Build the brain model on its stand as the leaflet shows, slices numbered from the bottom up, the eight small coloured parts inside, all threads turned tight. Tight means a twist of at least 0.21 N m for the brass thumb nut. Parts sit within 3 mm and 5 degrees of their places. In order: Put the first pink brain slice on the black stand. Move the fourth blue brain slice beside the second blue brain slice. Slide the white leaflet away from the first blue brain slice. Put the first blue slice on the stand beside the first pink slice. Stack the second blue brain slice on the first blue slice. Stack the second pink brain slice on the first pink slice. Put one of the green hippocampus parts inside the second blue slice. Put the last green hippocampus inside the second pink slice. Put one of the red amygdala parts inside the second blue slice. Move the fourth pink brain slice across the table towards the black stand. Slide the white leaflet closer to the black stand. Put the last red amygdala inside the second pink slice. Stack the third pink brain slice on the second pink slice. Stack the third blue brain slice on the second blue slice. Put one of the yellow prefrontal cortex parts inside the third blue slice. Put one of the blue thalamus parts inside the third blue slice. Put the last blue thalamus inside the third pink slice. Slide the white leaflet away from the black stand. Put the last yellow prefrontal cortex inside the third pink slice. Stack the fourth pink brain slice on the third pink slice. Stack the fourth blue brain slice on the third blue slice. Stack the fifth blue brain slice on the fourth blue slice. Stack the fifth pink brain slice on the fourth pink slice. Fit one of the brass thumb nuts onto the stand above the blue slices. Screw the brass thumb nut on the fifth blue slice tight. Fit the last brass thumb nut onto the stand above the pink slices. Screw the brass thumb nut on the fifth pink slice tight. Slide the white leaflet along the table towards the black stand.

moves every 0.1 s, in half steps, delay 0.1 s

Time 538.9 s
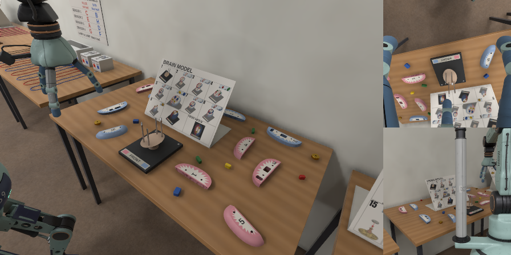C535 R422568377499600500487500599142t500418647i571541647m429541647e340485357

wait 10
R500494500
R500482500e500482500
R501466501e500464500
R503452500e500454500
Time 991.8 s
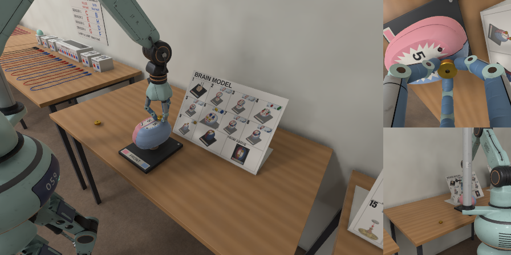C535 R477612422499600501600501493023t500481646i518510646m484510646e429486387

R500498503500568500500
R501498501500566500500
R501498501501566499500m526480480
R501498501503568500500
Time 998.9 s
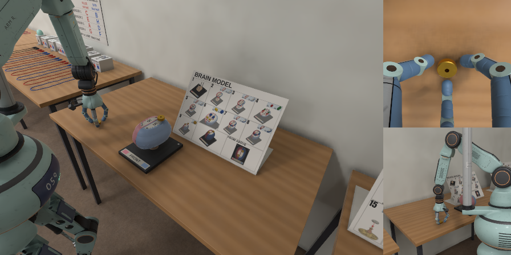C535 R395646459500600499466501594043t500470647i526515646m474515646e396501428

Rt500505500i496498500m504498500
hold
Rt500505500
Rt500505500i496498500m504498500
Rt500505500i496498500m503498500
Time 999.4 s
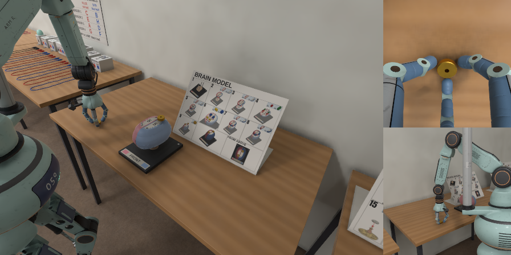C535 R395646459500600499466501594035t500475647i522513646m477513646e396501428

Rt500505500i496498500m504498500
Rt500505500i496498500m504498500
Rt500500499i501500500m504498500
Rt500502499i498498499m501499499
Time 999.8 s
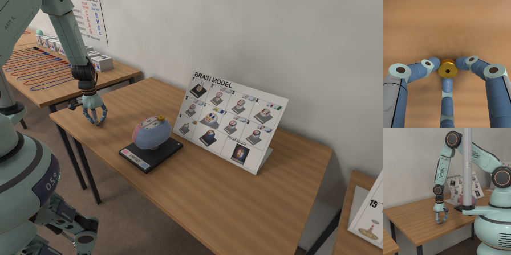C535 R395645459500600499466501594027t500479647i520512647m481511647e396501428

Rt500507497i493495497m506496497
Rt500509496i489494495m508495495
hold
R500488500t500508497i490494495m508495496
R500468500i491493495m509495496
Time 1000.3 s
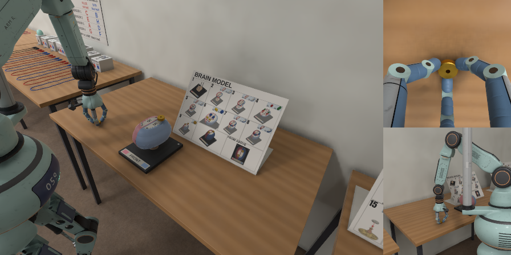C535 R395645459500600499466501594025t500481646i518512646m482511646e396501428

R509446492500494500500
R526430480499488501500i490493495
R548426465499476501500t500509496m510494496
R567434452500462500500t500510496i488492494m511494495
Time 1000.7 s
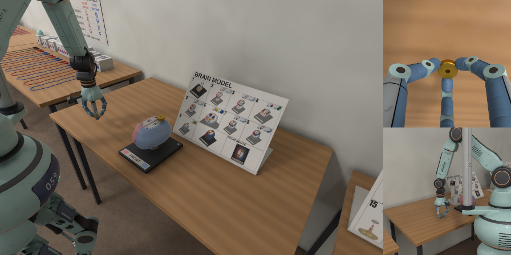C535 R399633456499600499459501591025t500481646i518511646m482510645e396493421

R576444445500452500500t500511496i487491494m512493495
R578452443500448500500
R580454443499446499500
R580456443499446499500t500511495
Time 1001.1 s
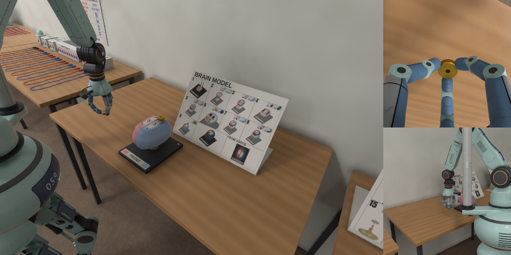C535 R417620443499600500426499568024t500481647i518511646m482510646e405481403

R579460445499446499500
R579462442499446499500
R579462442499446499500
R580462443499446499500
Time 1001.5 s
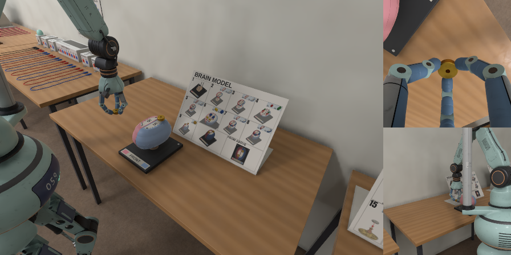C535 R434611431499600500406499533024t500481647i518511646m482510646e409476390

R580464443499446499500
R580468443499446499500
R575474446499452499500
R565482454499460499500
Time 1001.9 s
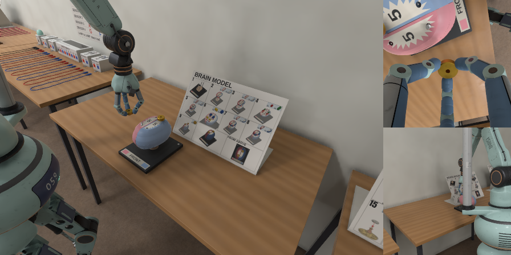C535 R451604419498600500400498495024t500481647i518511646m482510646e413473381

R553494464499470499500
R537510474499480499500
R522514485499490499500
hold
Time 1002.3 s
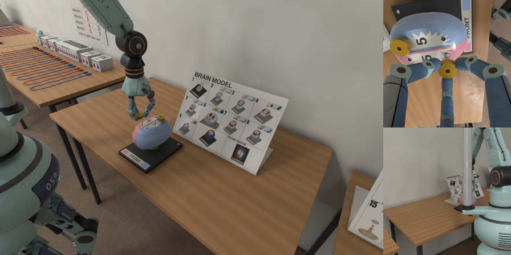C535 R459605413499600500402498479024t500481647i518511646m482510646e416474379

hold
hold
hold
hold
R500504500
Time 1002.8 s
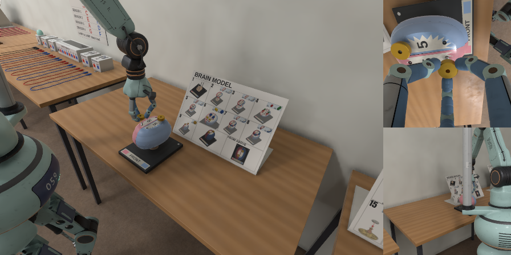C535 R460605412499600499402499479024t500481647i518511646m482510646e417475379

R501508501499500499500
R501510501
R499510501
R499510501
